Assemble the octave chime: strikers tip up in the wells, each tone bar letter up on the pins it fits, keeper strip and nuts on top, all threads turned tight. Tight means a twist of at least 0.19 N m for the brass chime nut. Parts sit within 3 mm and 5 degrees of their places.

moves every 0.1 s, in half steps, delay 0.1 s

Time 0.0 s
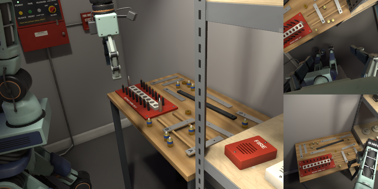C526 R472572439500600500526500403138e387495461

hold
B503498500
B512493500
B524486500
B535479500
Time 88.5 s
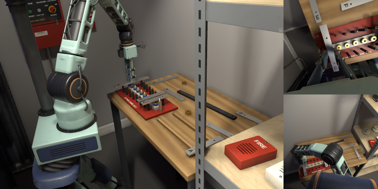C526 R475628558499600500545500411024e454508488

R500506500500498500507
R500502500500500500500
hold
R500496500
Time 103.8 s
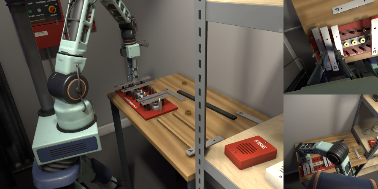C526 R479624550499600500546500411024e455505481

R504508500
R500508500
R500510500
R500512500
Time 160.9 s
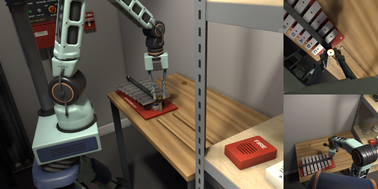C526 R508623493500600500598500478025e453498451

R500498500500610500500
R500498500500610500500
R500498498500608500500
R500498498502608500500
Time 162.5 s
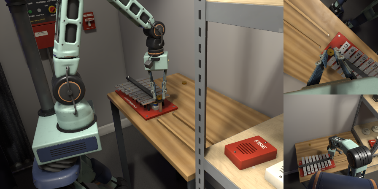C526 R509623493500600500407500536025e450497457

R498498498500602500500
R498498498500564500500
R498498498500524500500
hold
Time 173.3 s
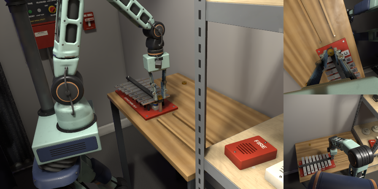C526 R509623493501600500405501470025e451497455

hold
R500500500500516500500
R500500500500532500500
R500500500500542502490
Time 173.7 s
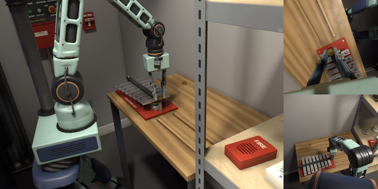C526 R509623493501600500402501478024e451497455

R500500500500544500500
R500498500500530500500
hold
hold
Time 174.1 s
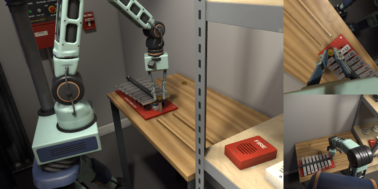C526 R508623493500600500400500502024e451497456

hold
hold
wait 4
R500498500500518500500
R500498500500534500500
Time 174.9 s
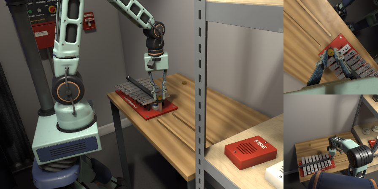C526 R508623493500600500400500506024e451497456

R500498500500542500500
R500498500502542500500
R500498500502528500500
R500498498500514500500
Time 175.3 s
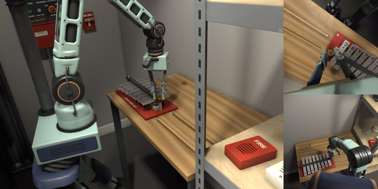C526 R508623493500600501405500530024e451497456

hold
hold
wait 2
R500498500500502500511
hold
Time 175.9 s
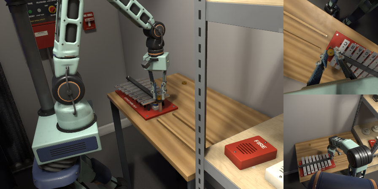C526 R508623493500600501405500532024e451497456

hold
R500500500
R502488504
R506470512500502500500
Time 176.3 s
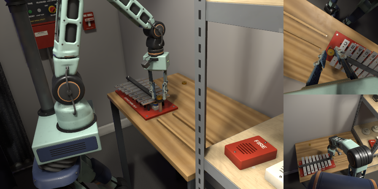C526 R509623493500600500406500533036e450497456

R519468538500490500500
R537480573500468500500
R550496597498448500507
R554504603498436500500
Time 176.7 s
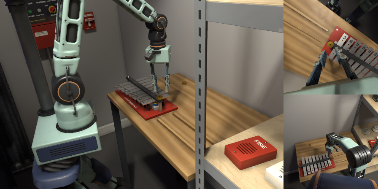C526 R514617504500600500402500518036e458500461

R554504605500430500500e579540540
R552504603502428500500
R552504601502430498500
R552504603502430498500
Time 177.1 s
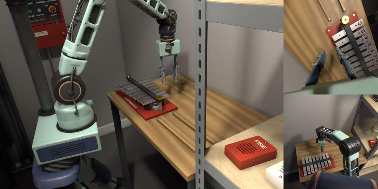C526 R526618527499600499406499466043e474510471

R552504605502428500500
R554506603502428500500
R552506601502430498500
R552506603502430498500
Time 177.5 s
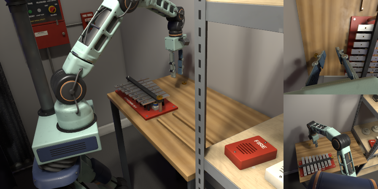C526 R537619549499600500437499422043e488527484

R546524589502444498500
R537554567502464498500
R523566542502482498500
R510558518
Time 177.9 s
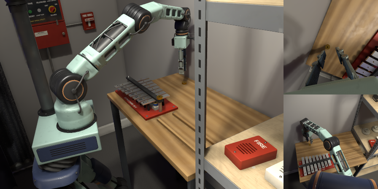C526 R545627566499600499469499405043e494547498

R504536504
R502514498
hold
hold
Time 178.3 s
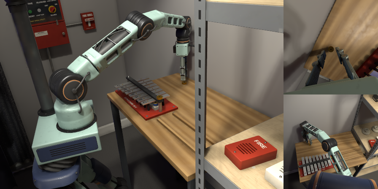C526 R546634568499600500470500405043e494549498

hold
R500512500
R500524500
R500530500
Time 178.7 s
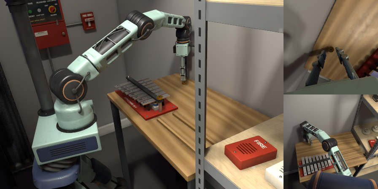C526 R546635568499600500470500405043e495549498

R500528500
R500522498e508510496
R500514500500500500475
R500508500
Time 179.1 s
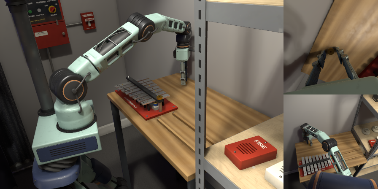C526 R546641567499600500470500405043e496551498

hold
hold
hold
hold
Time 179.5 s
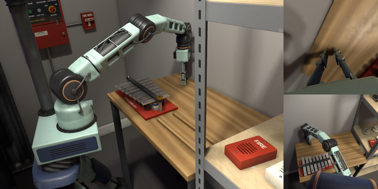C526 R546641567499600500470500405024e496552498

R498496500500498500500
R490478500500492500490
R482458500500482500500
R468456499500458500500
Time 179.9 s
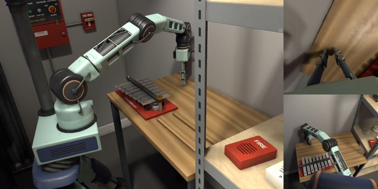C526 R545638567499600500474500403024e495548497

R456468499500434500500
R456478501500424500500
R462482499498422500500
R466488499498420502500e500486482
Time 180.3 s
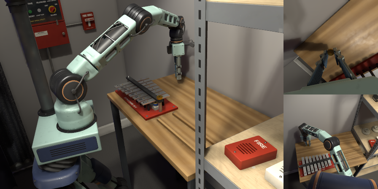C526 R536632567500600500522500402024e493540493

R464490499500420502500e506488480
R464490499500420500500e504486480
R464490501500422500500
R464490501500422502500
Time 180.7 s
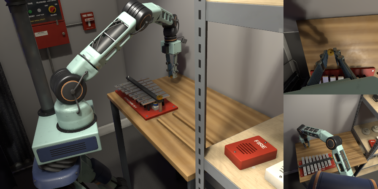C526 R528629567500600500574500432024e494537489

R464490499500420502500
R466490499500422500500
R466490499500422500500
R464492499500420500500e506496486
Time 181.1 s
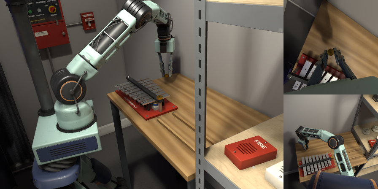C526 R521627567500600500599500485024e494535486

R464492499500420500500e508500486
R464492499498420500500e506500488
R464490499498420500500
R464490499500422502500
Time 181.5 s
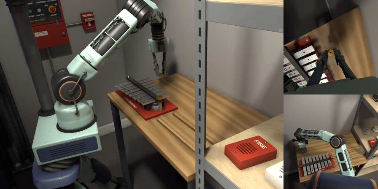C526 R513625567500600500590500544024e495534483

R464490499500420502500
R464492499500420500500
R464492501500420500500e508506492
R464490501500420500500e510508492
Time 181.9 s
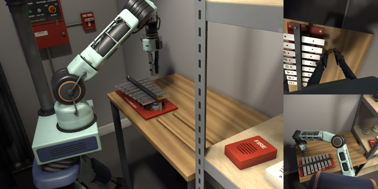C526 R506624567500600500556500583024e495534481

R466492499500422500500e508508494
R466492499500422500500e506506494
R464490499500420500500e506506496
R464490499500420500500e508508498
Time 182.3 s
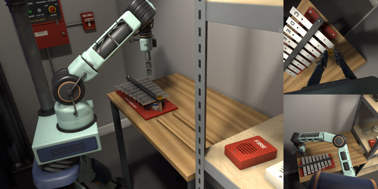C526 R497621567500600500491500600024e497535480

R464492499500420500500e508510500
R464492499498420500500e506512502
R466490499498420500500e506512502
R464492501500422500500e506512502
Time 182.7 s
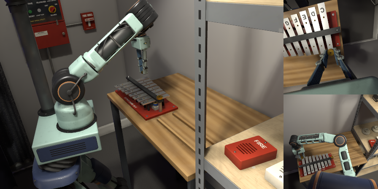C526 R489619567500600500436500577024e499538480

R464492501500422500500e508512502
R462492499500420502500
R462492499500422502500
R452492499500424500500
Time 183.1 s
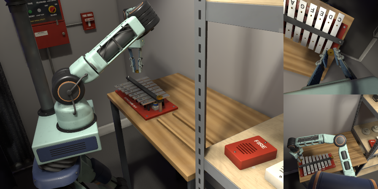C526 R481618566499600500404499527024e500540481

R444494499500430500500e500512516
R454508501500454500500
R470520501500478500500
R486516500
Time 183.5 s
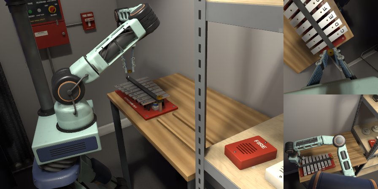C526 R471618566500600500401500485024e500542483

hold
hold
hold
hold
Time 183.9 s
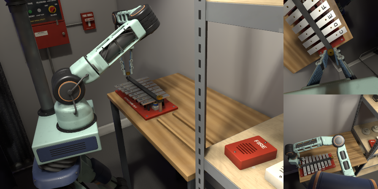C526 R470619566500600500401500484024e500542483

hold
hold
R500502502
hold
R500500500
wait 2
R500502500
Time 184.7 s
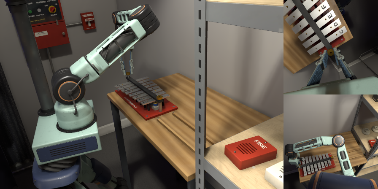C526 R470620566500600500401500484024e500542484

R500504498500498500500
R500506498
R500506500
R500512500
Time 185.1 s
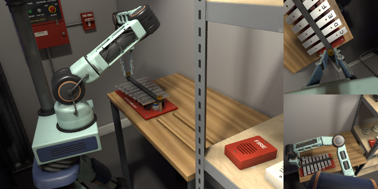C526 R470621566500600500401500483024e500543483

R500514500
R500510500
hold
hold
R500504500500516500500
